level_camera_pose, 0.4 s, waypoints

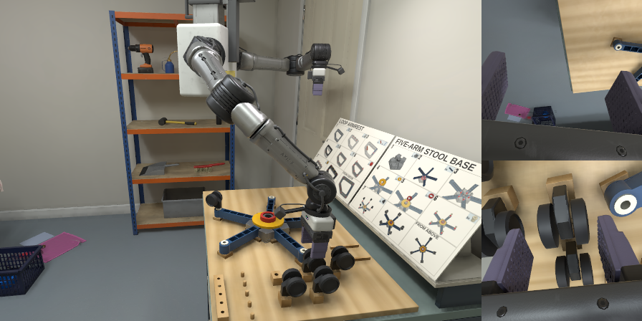R 202 461 715, -4 100 0, -15 0 99, 63. L 352 94 1403, 0 100 0, -20 0 -98, 94. Base. Camera 1406, 0 29 96, 100 -1 0
R551615429496600500485500599063 L588524601500600500480500402094 B500500500

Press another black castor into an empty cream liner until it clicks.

R550620429496600499485500599063
